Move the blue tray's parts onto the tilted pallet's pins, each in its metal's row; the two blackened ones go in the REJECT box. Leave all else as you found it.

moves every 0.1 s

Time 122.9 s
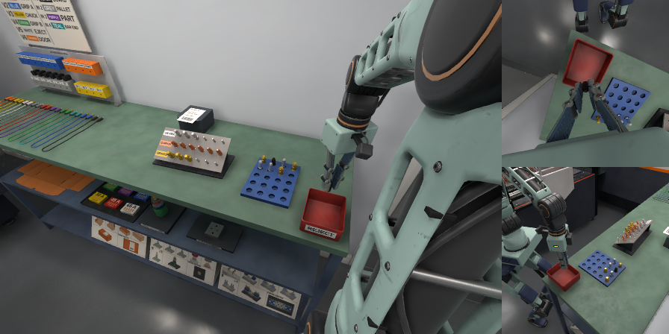C541 R554606357499600501405499470014e535501278

hold
hold
hold
R501507499
R501516498
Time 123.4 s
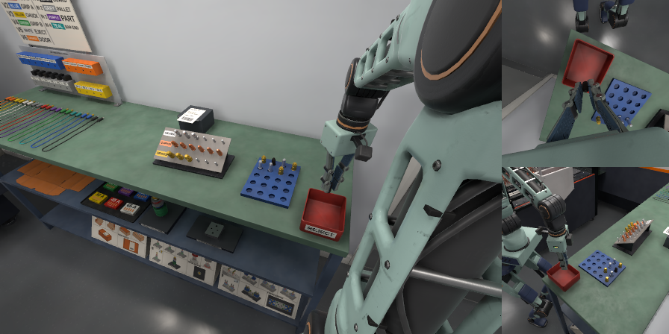C541 R554608357499600500405499470014e535501279

R502525498
R501531498500499500500
R501532499
R500530499
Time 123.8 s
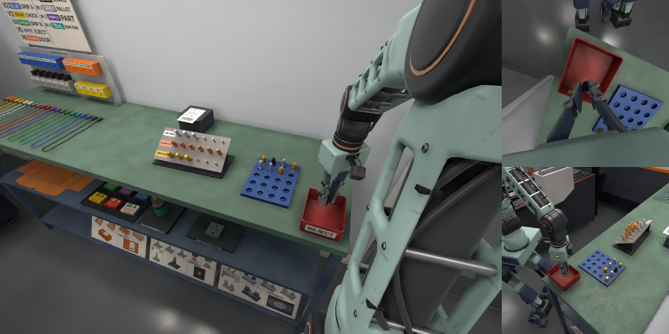C541 R554621356499600500405499469014e537503284

R500525500
R500520500
R500514500
R500510500
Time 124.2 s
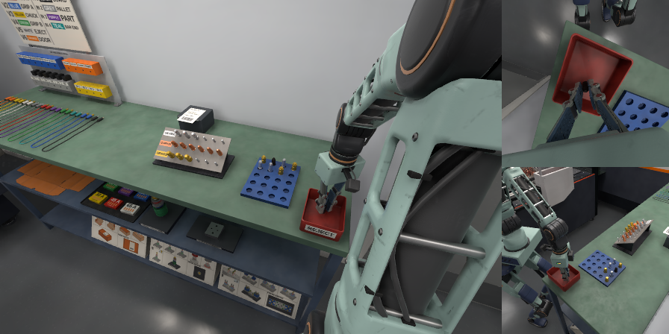C541 R554629357499600500405499469014e538504289

hold
hold
R500503500500500500512
hold
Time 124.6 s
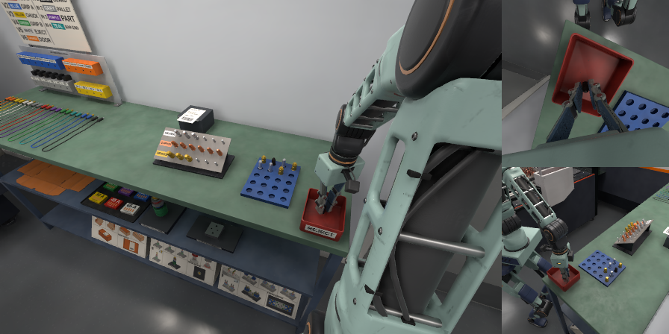C541 R554629357499600501405499469019e538504289

hold
hold
hold
hold
R500494500
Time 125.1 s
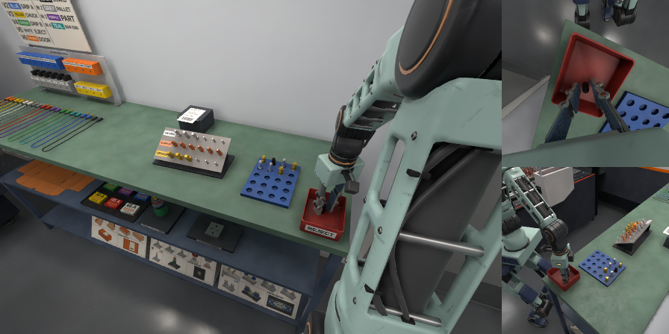C541 R554630357499600501405499469026e538504290

R500485500
R499473500
R497465503
R489466516500499500500
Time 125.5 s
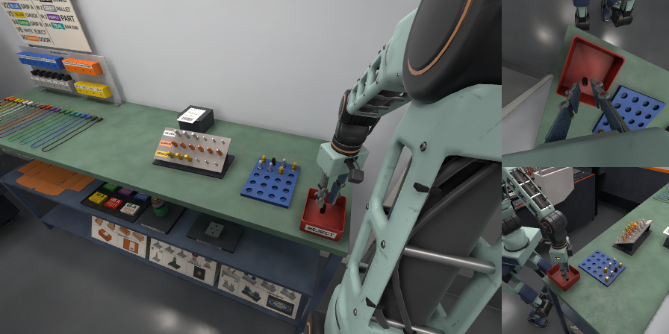C541 R554619357499600501405500469026e536503284

R480473530499497500500
R475482538499496500500
R472488541500496500500
R472494541500496500500
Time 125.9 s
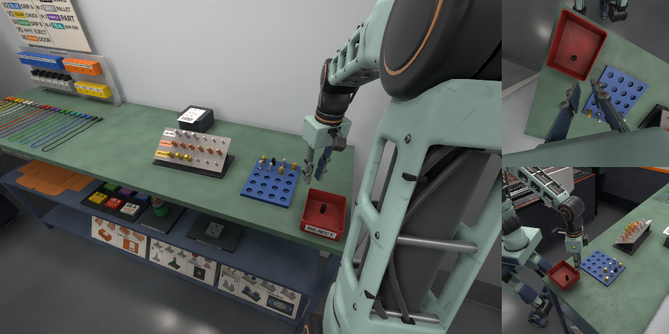C541 R544610372499600500406500465026e535505291

R472497542500496500500
R472501542500496500500
R472506540501496500500e499519535
R477515533501496500500
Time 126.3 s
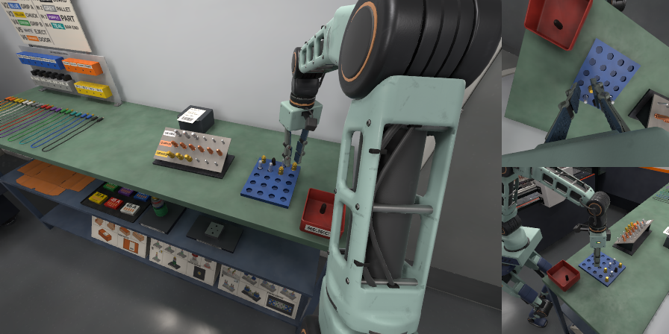C541 R531610390500600500409500459026e534512307

R485520523
R491519513501499500500
R497514505
R499508501
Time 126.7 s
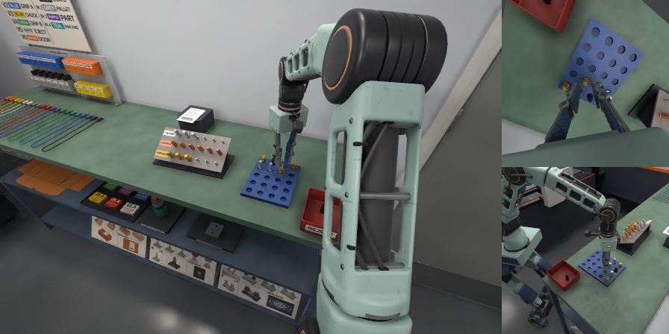C541 R527617396500600500410500457026e533517314

hold
R500500500
hold
hold
R501504500
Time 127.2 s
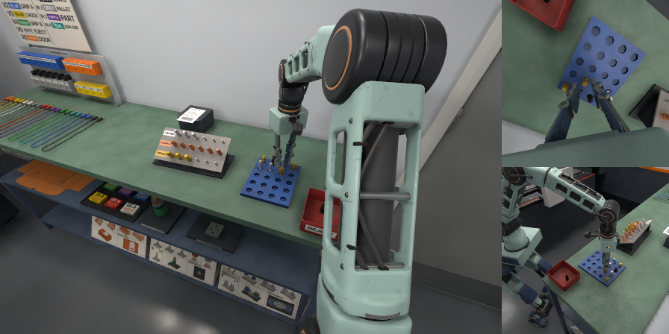C541 R527618396500600500410500457026e533517314

R502508501
R502514501
R501517500
R500516499
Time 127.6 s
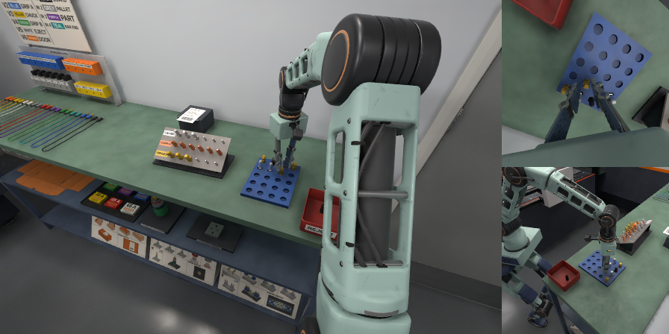C541 R527622397500600500410500457026e534518316

R499514500
R499511500
R500508500
hold
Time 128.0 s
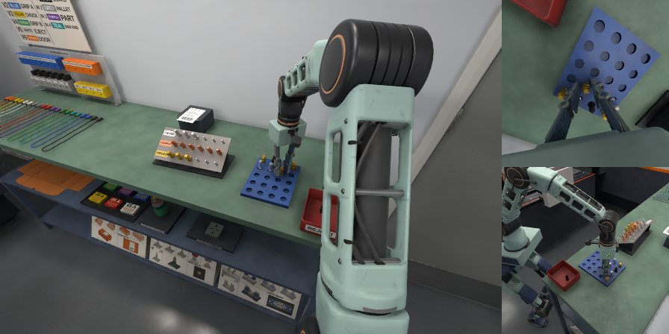C541 R527628397500600500410500457026e534520318

hold
R500500500500500500473
hold
hold
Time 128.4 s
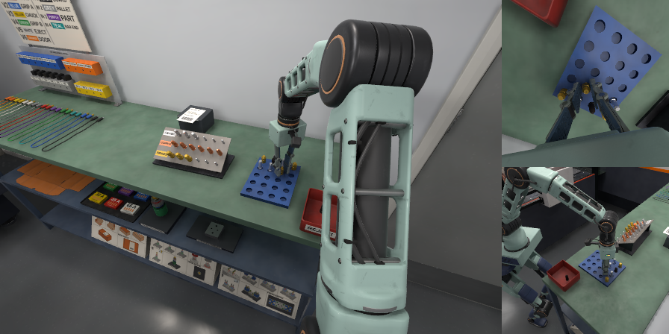C541 R527629397500600500410500457018e534520318

hold
hold
hold
R500493500
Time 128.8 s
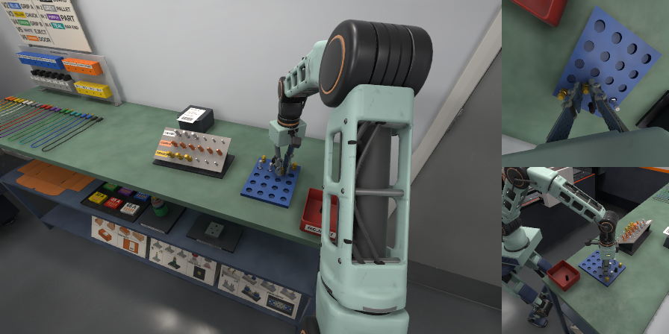C541 R527628397500600500410500457017e534520318

R500483500
R500470500
R498461500
R490454499501499500500
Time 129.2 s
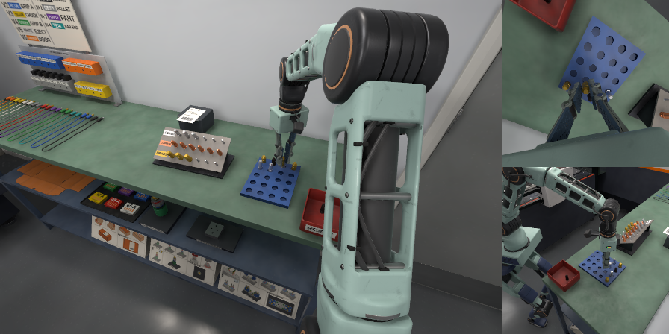C541 R526614397500600501410500457017e533517314

R479454497503498499500
R467463495506498497500
R457473494508497496500
R452483494509496496500
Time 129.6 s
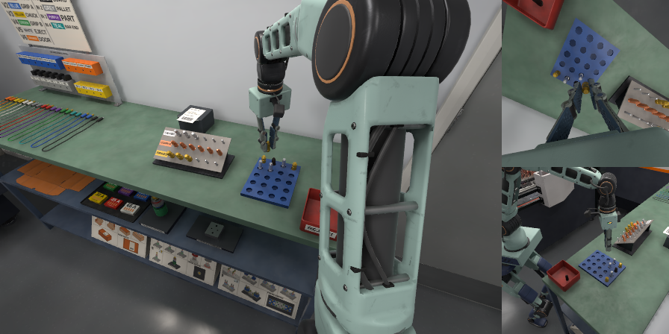C541 R514601395503600509411507454017e528511305

R450488494510496496500
R448493493510496496500
R447495493511496496500
R447498493511496497500
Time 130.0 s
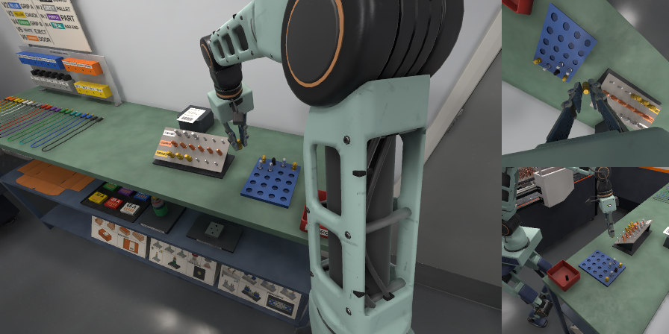C541 R488597391509596527416522451017e520507297

R448498493510497497500
R448501494510497496500
R448504497510496496500
R449509500510496496500
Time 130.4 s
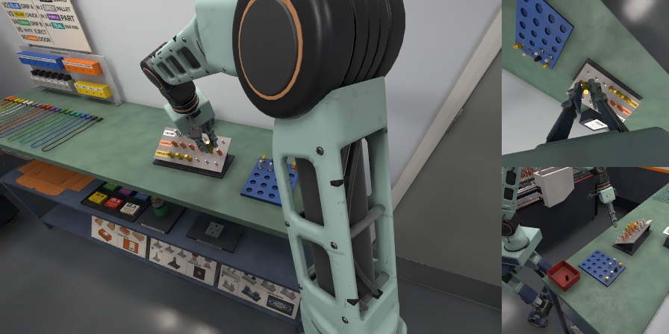C541 R468597389512591540419532451017e511508295

R451515503509496497500
R464523508507497498500
R477526512504498499500
R491522512502499500500
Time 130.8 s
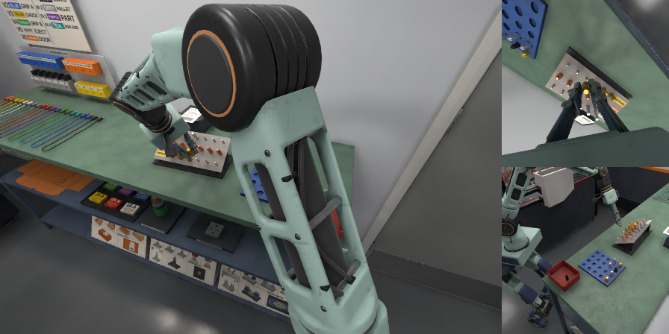C541 R452606392514586549423540451017e500514300

R499515509
R501507504
hold
hold
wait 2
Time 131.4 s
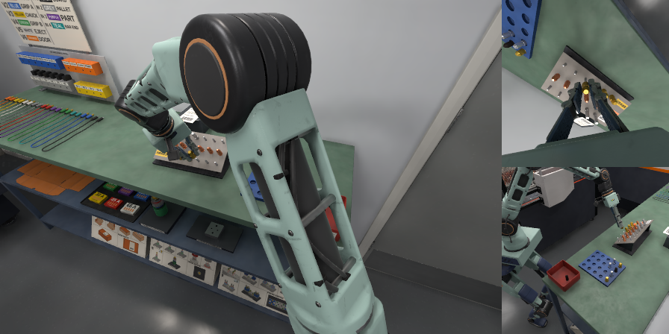C541 R451610395514586550423541451017e499516302

R501506503
R502511506499501499500
R502512507
R502509506
